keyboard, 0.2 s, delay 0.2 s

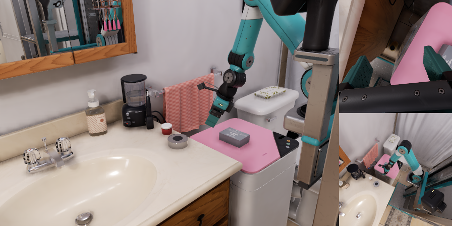R 151 484 1050, -42 90 12, 27 0 96, 94. Camera 679, -2 40 92, 100 5 0

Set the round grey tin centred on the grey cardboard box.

> a34 r12 s32 q7 j1
